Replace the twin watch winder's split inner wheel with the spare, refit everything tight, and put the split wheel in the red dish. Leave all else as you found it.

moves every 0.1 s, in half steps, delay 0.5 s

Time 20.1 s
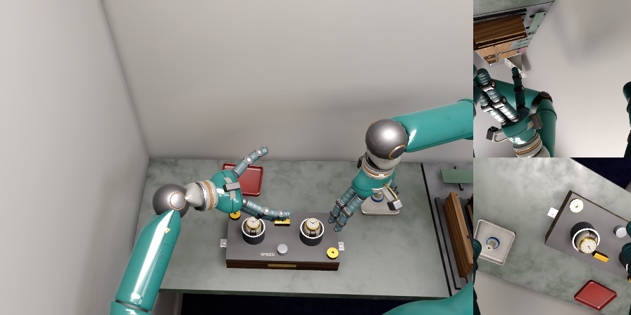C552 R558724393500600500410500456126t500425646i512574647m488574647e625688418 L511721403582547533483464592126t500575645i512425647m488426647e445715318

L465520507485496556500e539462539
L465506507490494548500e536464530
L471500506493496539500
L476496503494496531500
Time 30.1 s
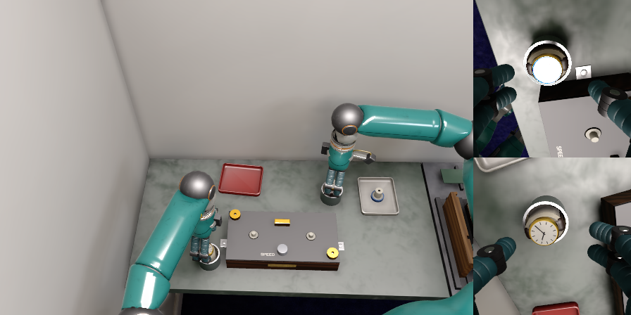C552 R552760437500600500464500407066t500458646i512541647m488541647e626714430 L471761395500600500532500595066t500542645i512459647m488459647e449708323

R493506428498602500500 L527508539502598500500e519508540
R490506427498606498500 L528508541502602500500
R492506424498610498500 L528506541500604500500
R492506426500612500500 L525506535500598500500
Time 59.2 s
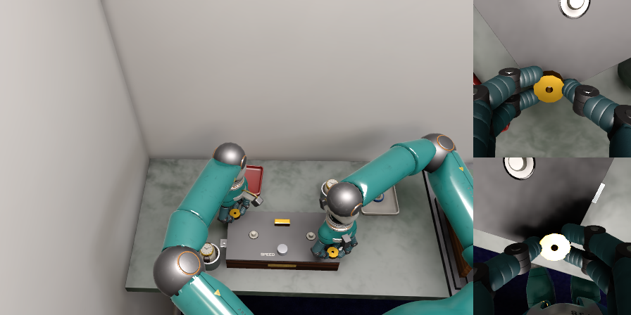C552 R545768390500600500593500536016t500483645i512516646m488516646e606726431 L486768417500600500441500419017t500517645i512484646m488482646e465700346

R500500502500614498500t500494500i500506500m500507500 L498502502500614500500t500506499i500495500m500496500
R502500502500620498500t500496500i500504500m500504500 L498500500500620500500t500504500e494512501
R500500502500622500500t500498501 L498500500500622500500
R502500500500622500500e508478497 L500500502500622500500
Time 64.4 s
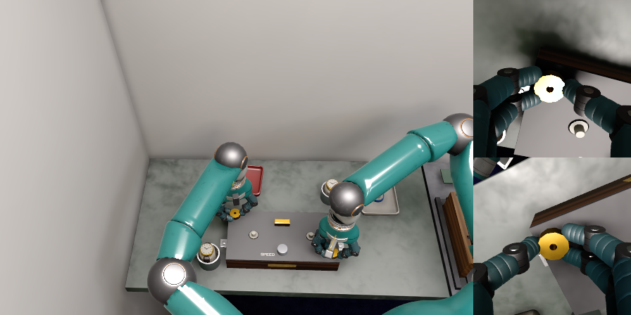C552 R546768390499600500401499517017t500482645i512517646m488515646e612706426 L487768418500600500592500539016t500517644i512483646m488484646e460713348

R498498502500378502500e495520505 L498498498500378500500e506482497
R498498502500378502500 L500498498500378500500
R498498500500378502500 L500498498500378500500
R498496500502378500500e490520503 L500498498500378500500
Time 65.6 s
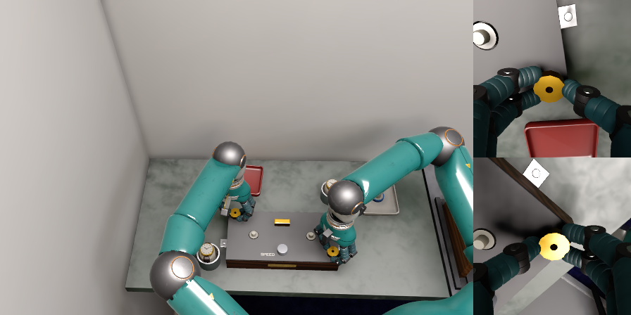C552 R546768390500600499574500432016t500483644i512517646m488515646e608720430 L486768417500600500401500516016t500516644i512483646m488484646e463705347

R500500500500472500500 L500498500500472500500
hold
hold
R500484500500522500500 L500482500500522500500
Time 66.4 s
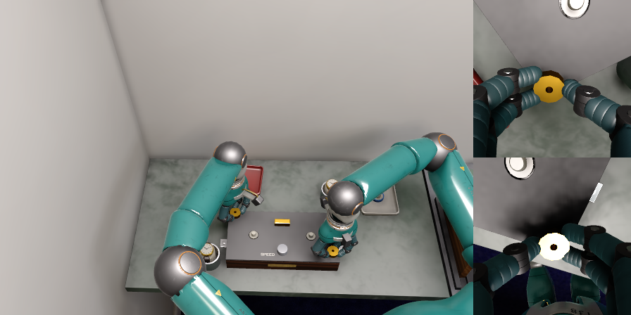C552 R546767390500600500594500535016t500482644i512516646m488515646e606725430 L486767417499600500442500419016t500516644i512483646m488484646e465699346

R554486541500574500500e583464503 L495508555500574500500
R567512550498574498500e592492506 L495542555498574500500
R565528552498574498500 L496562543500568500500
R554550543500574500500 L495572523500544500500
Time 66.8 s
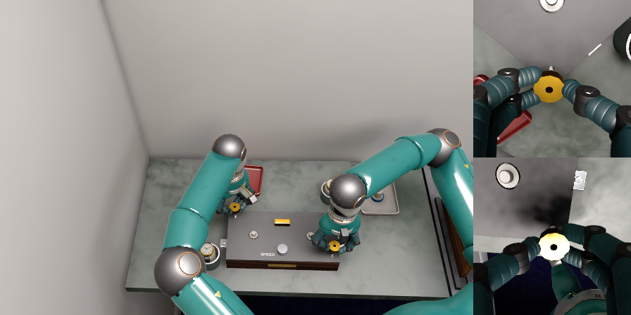C552 R546760390500600500600500502016t500482644i512517646m488515646e607721430 L486760418500600500418500443016t500516644i512483646m488484646e466698346

R540570529500574500500 L497572508
R524574517500574498500t500527486i500474487 L500564500
R511570511500572498500 L500550500
R504558503500558500500 L498534500
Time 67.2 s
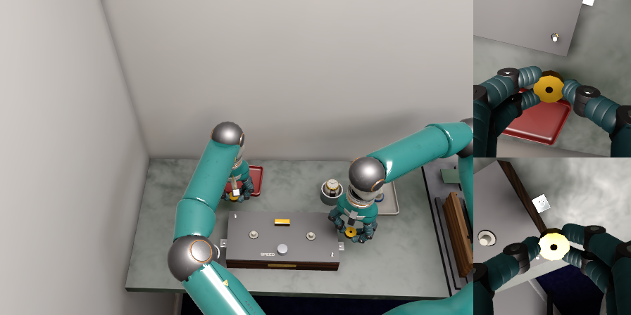C552 R560759401500600499582500443016t500482644i512517646m488515646e627713430 L485766429500600499400500498016t500516644i512483646m488484646e470706356

R502546500500542500500 L500522500502500500500
R500532500500524500500 L502510498
R500522500
hold
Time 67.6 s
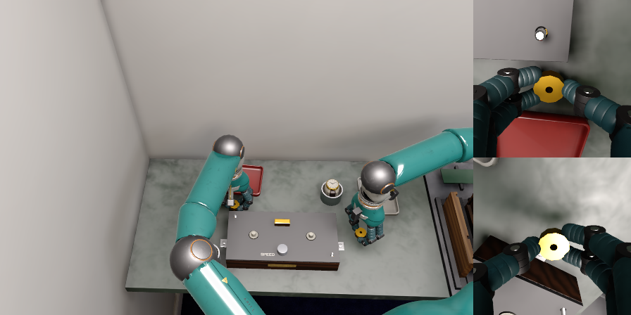C552 R566773405500600499547500412016t500482644i512516646m488515646e635718431 L484779430500600499400500506016t500516644i512483646m488484646e470711358

R500504500
L500506500
hold
Rt500521491i500480492m500482493 Lt500480491i500517494m500518493
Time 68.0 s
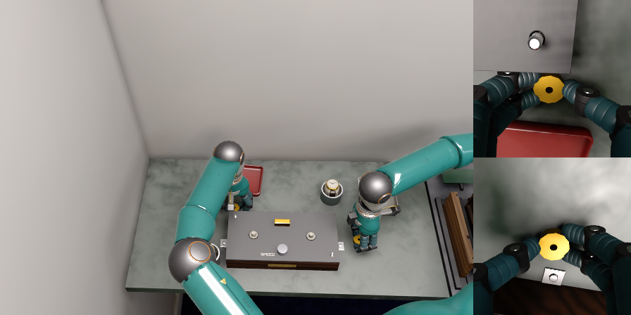C552 R566782405500600500522500402016t500482644i512516646m488515646e636723432 L484782430500600501400500506016t500516644i512483646m488484646e469713358

Rt500507498i500493498m500494498 L500504500t500493497i500506498m500506498
R500502500500500500500t500499500i500501500m500501500 Lt500501500i500499500m500499500
Rt500498500i500502500m500502500 L500502500t500502500i500498500m500498500
R500500502t500498500i500503500m500503500 L500498500t500502500i500497500m500497500
R500486500t500497500i500504500m500504500 L500484500t500502500i500497500m500496500
R500466500t500495500i500505500m500507500 L500466500t500502500i500497500
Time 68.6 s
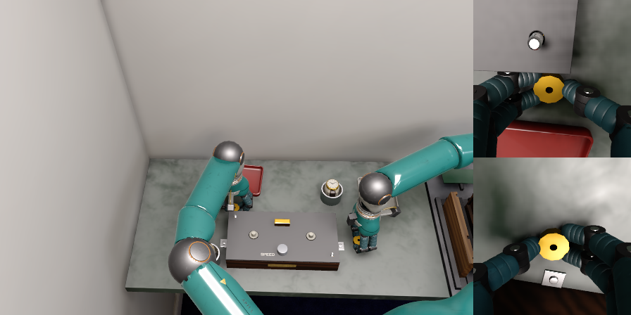C552 R566782405499600500522500402016t500482645i512516646m488515646e636723432 L484782430500600501400500506016t500517644i512483646m488484646e469713358

R500442500 L500444500i500499500m500497500
R498428500t500498500 L500432498500502500500t500502500i500499500m500497500
R490424497500502500500 L500428498500514500500t500502501i500499501
R475430493500506498500 L493434493498532500500t500502501i500498501
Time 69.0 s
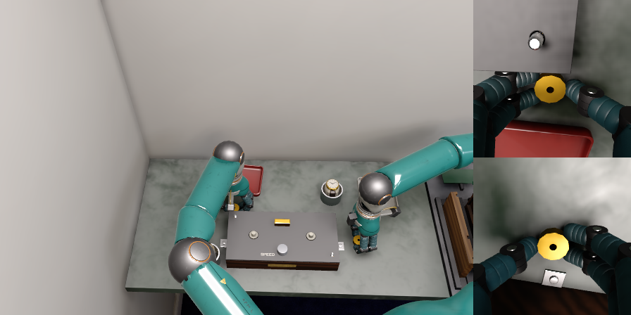C552 R566782405499600500522500402022t500479645i512519646m488517646e636723432 L484782430500600500400500506022t500520644i512480646m488482646e469713358

R450450488500510498500 L477448477498564500500t500502501
R425470482500512500500e419476495 L459464461500594500500i500499500e468486460
R408488478500512500500e404484493 L445478449500608500500
R400498475502512500500e397488487 L442488445500612500500
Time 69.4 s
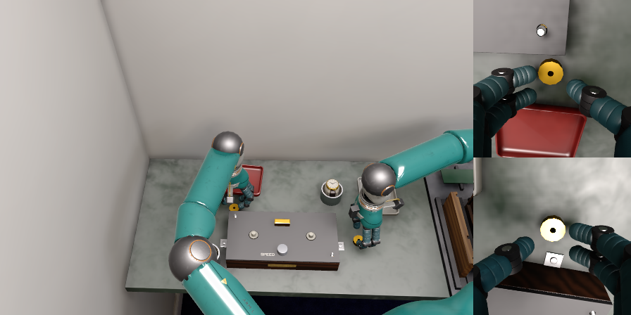C552 R566769405499600500522500402032t500475645i512523646m488524646e635717430 L484770430500600500400500507028t500522644i512478646m488477646e470708356

R400506475500512500500e399498483 L449496452500612500500
R400508477500510502500e404498476 L459498461500608500500
R408508478500510502500 L472498473500590500500
R416506479500512502500 L482498482500564500500
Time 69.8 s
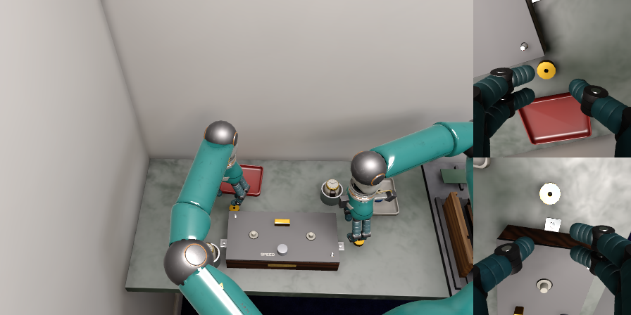C552 R556760403500600499516500401032t500475645i512524646m488524646e625713430 L480760425500600500412500548031t500524645i512476647m488477646e467705352

R431506483500512500500 L491500491498534500500
R444506487500510500500 L498500498498512500500
R460504491500510502500
R473502494 L500500500
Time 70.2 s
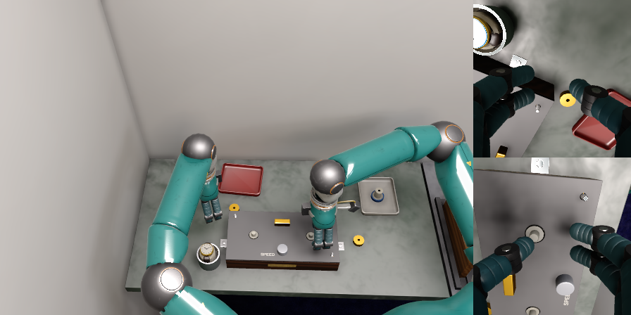C552 R534761398500600500507500400032t500475645i512524646m488524646e603711426 L469758415500600500474500597031t500524645i512476647m488477646e458706341

R488500498500504502500
hold
hold
hold
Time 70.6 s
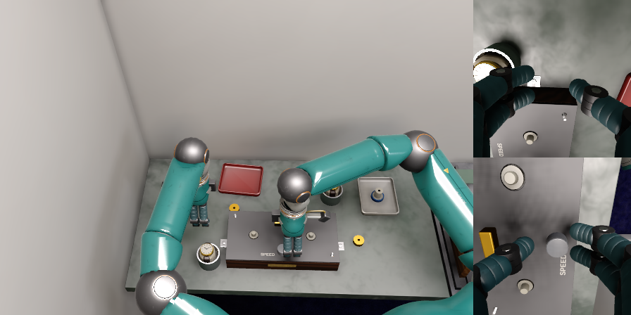C552 R519762394501600500499500400032t500475645i512524646m488524646e588712420 L466758413500600500505500600031t500524645i512476647m488477646e456707340

R500516502
R502530502e501508504
R502532502
R502524502
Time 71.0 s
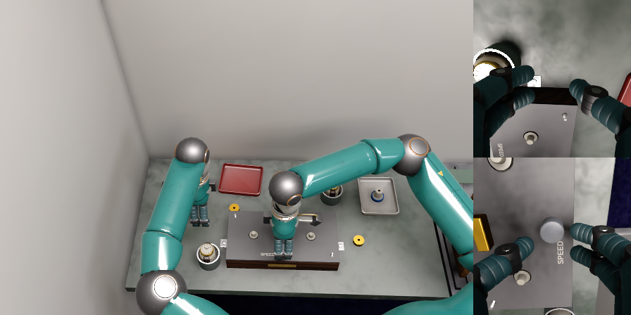C552 R516762393500600500495500400032t500475645i512524646m488524646e585712419 L466758413500600500505500600031t500524645i512476647m488477646e456707340

R500514500
R500504500502500500500
hold
hold
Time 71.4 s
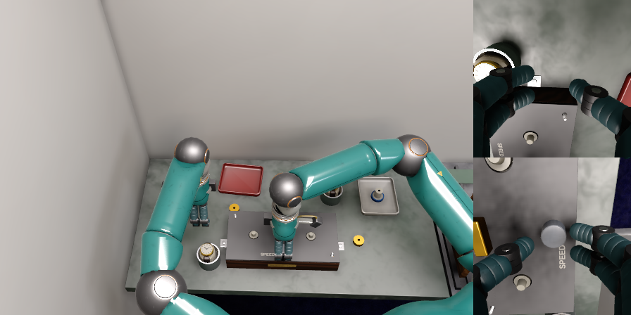C552 R516765394500600500495500400032t500475645i512524646m488524646e586713420 L466758413500600500505500600031t500524645i512476647m488477646e456707339

Rt500503500i500497500m500496500
Rt500504500i500496500
Ri500496500m500496500
Rt500504500i500496500m500495500
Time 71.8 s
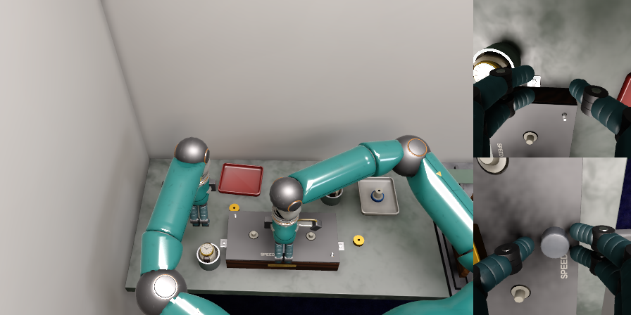C552 R516768394500600500495500400032t500475645i512524646m488524646e586715420 L466758413500600500505500600031t500524645i512476647m488477646e456707339

Ri500496500
Rt500504500i500496500m500499500
Rt500504501i500496500m500501500
Rt500505499i500496499m500495499
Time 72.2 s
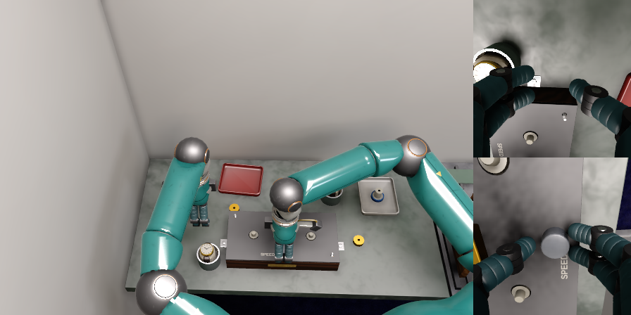C552 R516768394500600501495501400028t500477645i512522646m488522646e586715420 L466758413500600500505500600031t500524645i512476647m488477646e456707340

Rt500519491i500485494m500482493
Rt500531481i500474487m500472487
Rt500534478i500471485m500470485
R498498500m500469485
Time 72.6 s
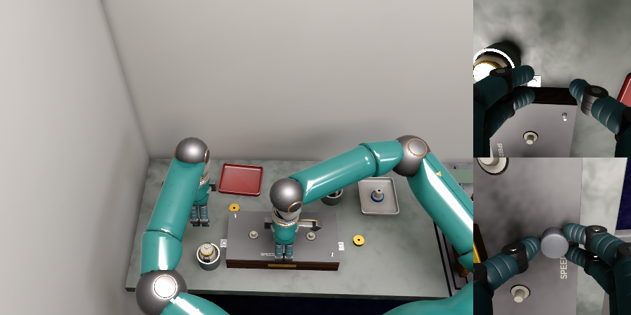C552 R516768394500600501495500400020t500482646i512518647m488520647e586715420 L466758413500600500505500600031t500524645i512476647m488477646e456707339

R498496500
R498492500
R498490500
R498488500
R498484500
R498482500
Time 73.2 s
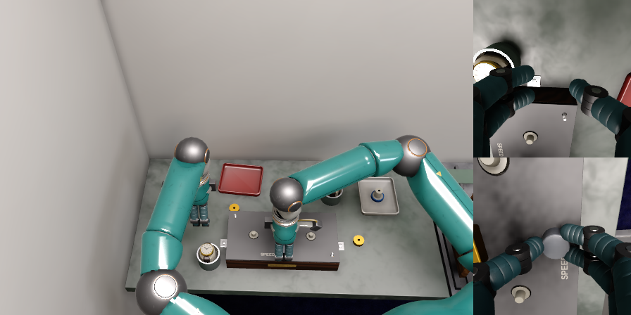C552 R516768394500600500495500400015t500485644i512515645m488517646e586715420 L466758413500600500505500600031t500524645i512476647m488477646e456707340

R500486500
R500488500
R500486500
R502484500
R502486498
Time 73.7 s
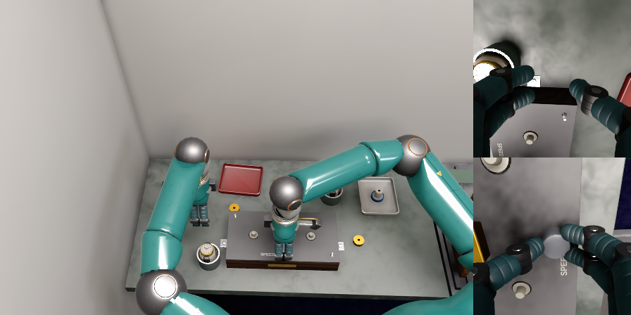C552 R516766394499600500495500400014t500485644i512515645m488517646e586714420 L466758413500600500505500600031t500524645i512476647m488477646e456707339

R500490500
hold
hold
hold
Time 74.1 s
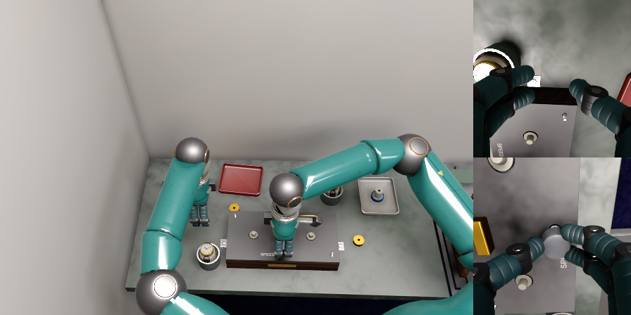C552 R516763394500600500495500400014t500485644i512515645m488517646e586713419 L466758413500600500505500600031t500524645i512476647m488477646e456707339

R503488508t500527485i500476490m500473488 L508486501
R508474517t500522489i500480492m500477490 L520476499
R518472542t500516493i500485494m500482493 L546480498
R527482567t500514495i500487495m500484494 L572496496
R536492586t500512496i500488496m500486495e550498524 L591510498
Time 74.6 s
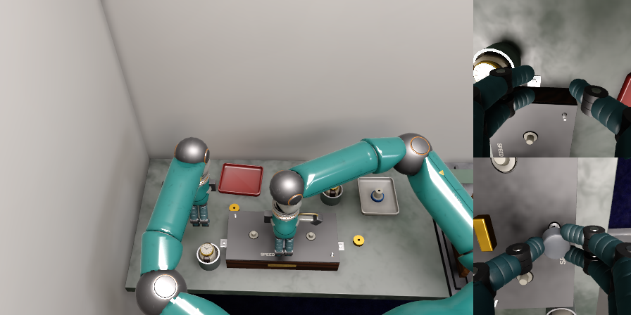C552 R516762394500600500495500400014t500485644i512515645m488517646e586712419 L466758413500600500505500600031t500524645i512476647m488477646e456707340

R539498594t500511496i500490497m500487496 L599516499
R541502597t500511496m500489496 L602520497
R541508597t500511496i500491497 L600520497e526490527
R538518592t500510496i500492497m500490496 L594520498
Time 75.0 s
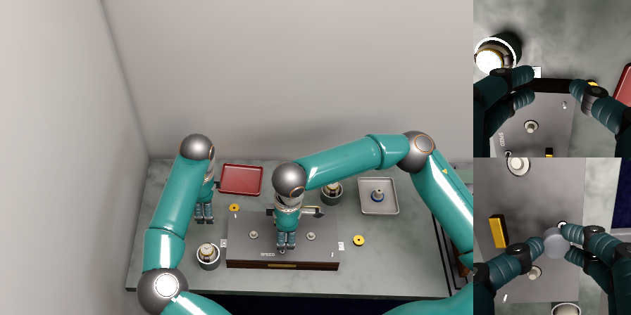C552 R519757400500600501495500400015t500485644i512516646m488517647e591711421 L473755412500600500504500600031t500524645i512476647m488477646e458705341

R535528584 L586518497
R530546573t500509496m500491497 L572514496
R524558559e526526513 L558510498
R516566542 L540508499
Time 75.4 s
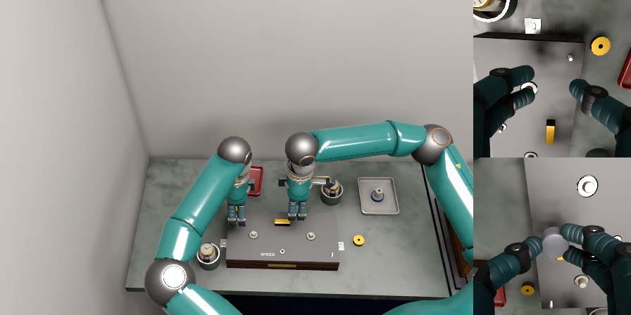C552 R527757420500600500495500400016t500483645i512516646m488516646e602712426 L494758412500600500505500600031t500524645i512476647m488477646e463704346

R509566525t500508497i500495498m500493497 L526506499
R506560511t500507498i500496499m500494498 L512502498
R501546504
R500532502 L500500500
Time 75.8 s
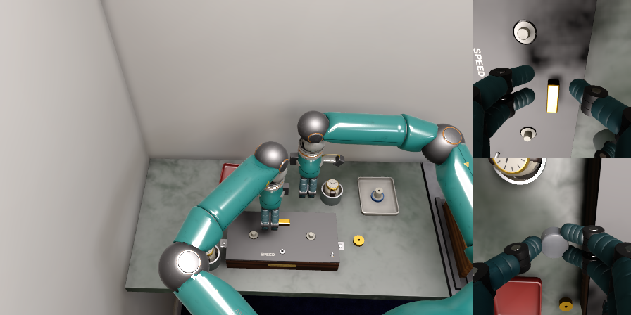C552 R534763435500600500495500400016t500483645i512516646m488516646e607717429 L510762411499600500505500600031t500524645i512476647m488477646e467703351

R500522500
R500510500
hold
Rt500508497
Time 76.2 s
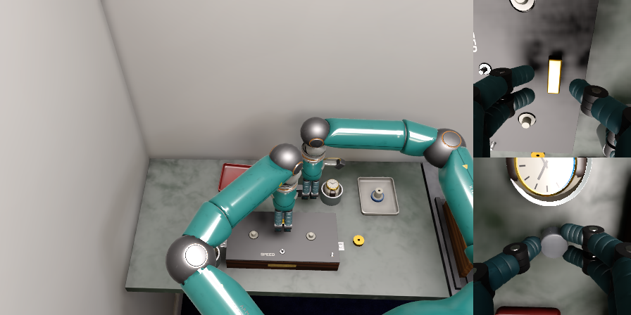C552 R537777442500600500495500400017t500482645i512515646m488517646e610723431 L516763411500600500505500600031t500524645i512476647m488477646e469703353

Rt500509497i500494498m500493498
Rt500507497i500495498m500494498 L500502502m500499500
Rt500502499i500499499m500498499 L501516504t500496499i500503499m500502500
R500502500t500499500i500501500m500501500 L501530504t500499500i500502500
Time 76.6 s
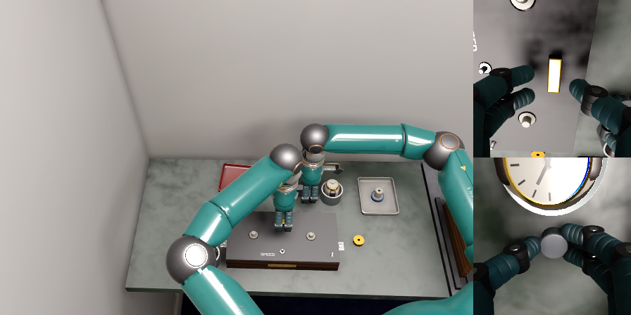C552 R537782442500600501495501400017t500482645i512516646m488517646e611726432 L516763411500600500505500600031t500524645i512476647m488477646e469703353

R500500500t500498500i500503500m500502500 L498532502t500496499i500503499
R500496500t500497500i500504500m500503500 L500524502t500501500i500499500m500499500
R500484498t500496500i500505500m500504500 L500514500i500500501m500500501
R500468498t500491500i500510500m500509500 Li500500501
R500448500t500493500e497472494 L500500500
R500438500e497462492
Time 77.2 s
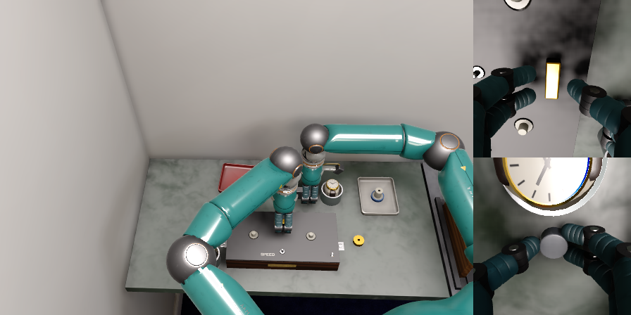C552 R537782442500600500495500400020t500480645i512517646m488518646e611726432 L516768412500600500505500600027t500522645i512478646m488478646e469705354

R500440500
R500448500
R500462500
R500474500
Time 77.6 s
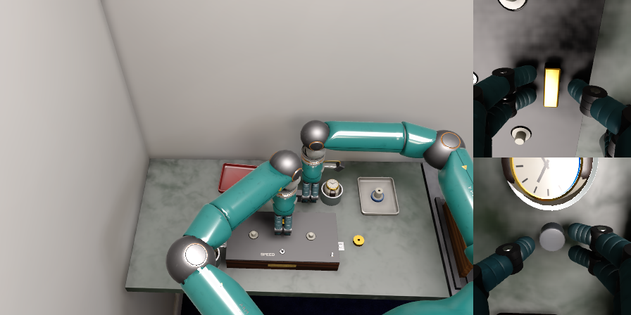C552 R537775442500600501495501400036t500472645i512525646m488526646e610723431 L516769412500600500505500600028t500523645i512478647m488478647e469706354

R500488500 Lm500500499
Li500499499
hold
Li500499500
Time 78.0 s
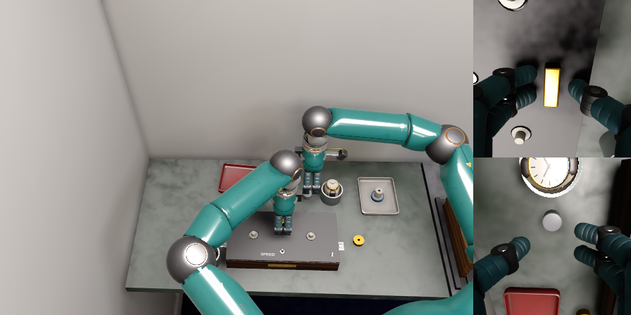C552 R537765442500600500495500400040t500471645i512528646m488528646e610718430 L517769412500600500505500600028t500523645i512478647m488478647e469706355

Lt500497500i500503500m500503500
Lt500496501m500504501
Li500504500
Lt500496500i500504500m500504500
Lt500494500i500504501m500506500
Lt500494500i500504501
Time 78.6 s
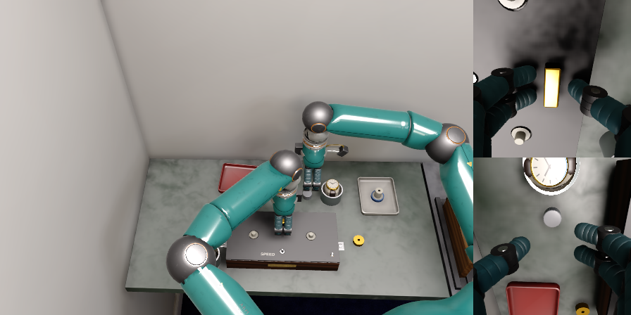C552 R537762442500600500495500400040t500471645i512528646m488528646e609716429 L517769412500600500505500600028t500523645i512478646m488478646e469706355

Lt500495500i500505500m500505500
Lt500494500i500506500m500500499
Lt500499500i500503500
Lt500486493i500511495m500513495
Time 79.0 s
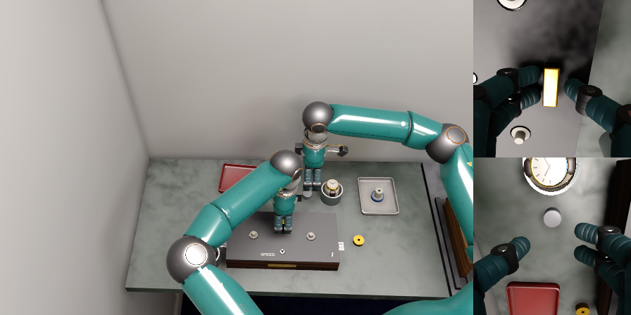C552 R537762442500600500495500400040t500471645i512528646m488528646e609716429 L517769412500600500505500600017t500518646i512483647m488484647e469706355

Lt500472484i500522489m500524490
Lt500464475i500530483m500530485
L500498500
L500482500
R498498500 L500462500500504500500
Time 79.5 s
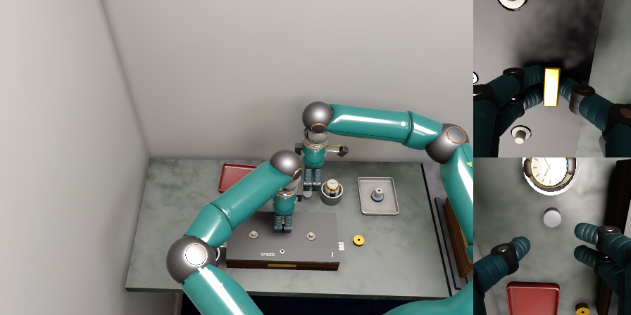C552 R537762442500600500495500400040t500471645i512528646m488528646e609716429 L517769412500600500505500600011t500514646i512486648m488485647e469706354

R497486492 L496446499502514500500
R493474481 L484440498502526500500
R482474456 L455450494500542500500t500467478i500531483m500530484e484484474
R471484433 L428468487498554500500
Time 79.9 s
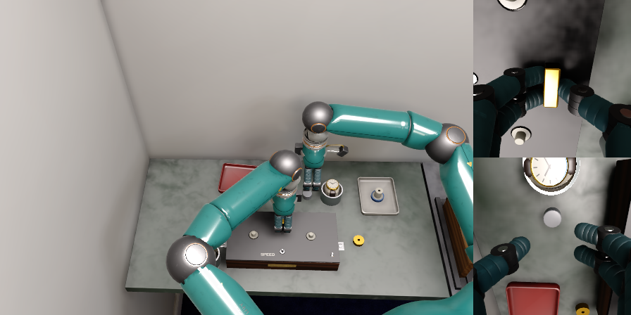C552 R537763442500600500495500400040t500471645i512528646m488528646e609716429 L516768412500600499505501600007t500512645i512487646m488487646e469705354

R466496414 L405484482500558500500
R463502406e466488486 L392494480500560500500
R464504408 L390496480500562500500
R469504415 L392498480500562502500
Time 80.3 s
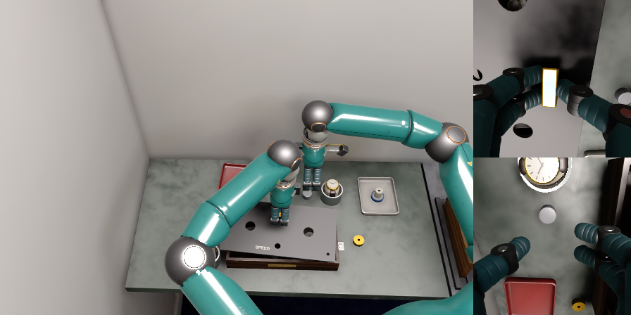C552 R536759439500600500495500400040t500471645i512528646m488528646e609715429 L514758411500600501519499598007t500510644i512486647m488487647e469703353

R472504429 L392498480500562502500t500468479i500532482m500531483
R478504442 L390498480498560502500e472514455
R485502460 L391498482498560500500e479508460
R491500475 L395500482500562500500
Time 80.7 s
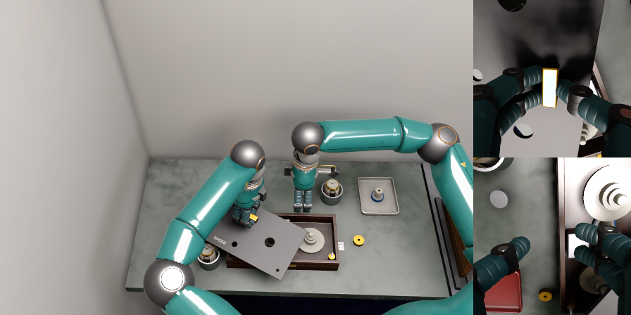C552 R528758421500600501495501400040t500471645i512528646m488528646e602713427 L493755408500600500558500582007t500511644i512486647m488487647e460704343

R494500489 L403508483500562502500
L417516485500560502500
R500500500 L444536491500550502500
L471554496500536500500
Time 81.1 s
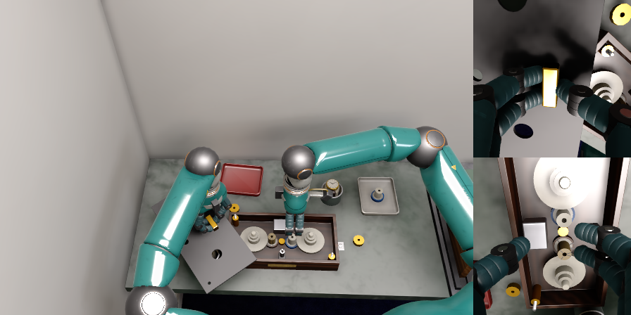C552 R522759407500600501495501400040t500471645i512528646m488528646e595712424 L470755404500600500587500549007t500511644i512486647m488487647e452709333

L490570497500520502500
L498578498
L502570500
L500556502
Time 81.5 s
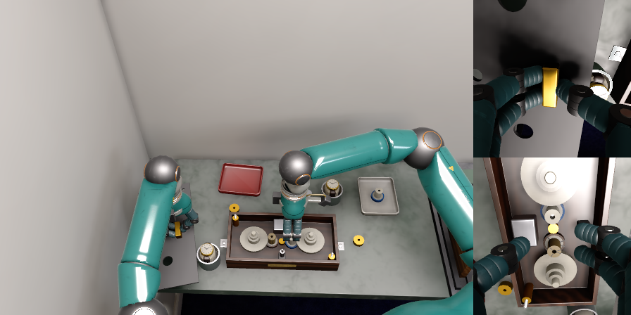C552 R521759404500600501495501400040t500471645i512528646m488528646e593711423 L451758400500600500600500507007t500511644i512486647m488487647e448712327

L500538502e498508502
L502524500e500500502
L502510500
hold
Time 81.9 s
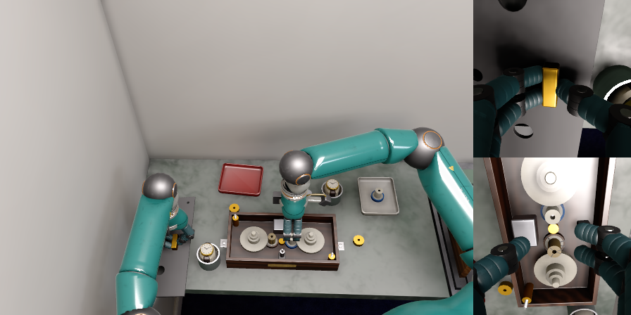C552 R521759404500600500495500400040t500471645i512528646m488528646e593711423 L448773400500600500600500494007t500511644i512486647m488487647e446718325

hold
hold
R482502500
R460506501
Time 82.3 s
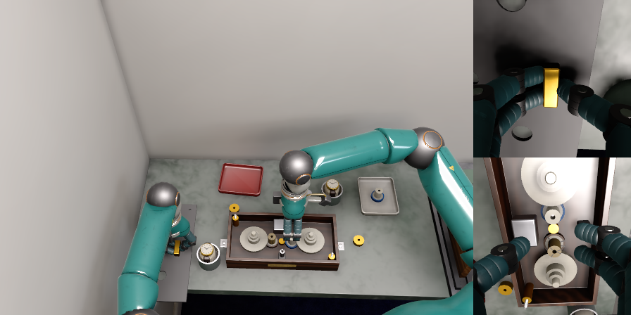C552 R521759404500600500495500400040t500471645i512528646m488528646e593711423 L448781400499600500600501495007t500512645i512487646m488488646e446720325

R436510502
R420514503e428506459
R416524503e425510453
R426532504
R454546504
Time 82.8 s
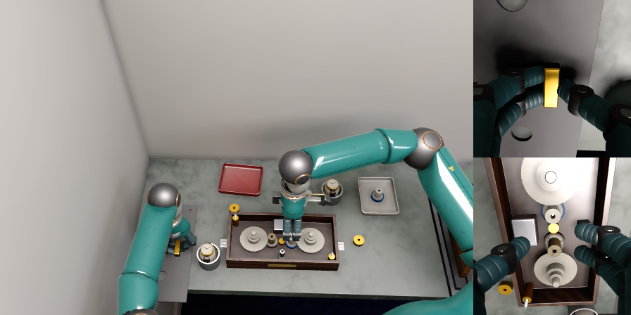C552 R520759405500600500495500400040t500471645i512528646m488528646e592712422 L448781400499600500600501495007t500512645i512487646m488488646e446720325

R480554501
R494544501
R500530500498500500500
R500514500
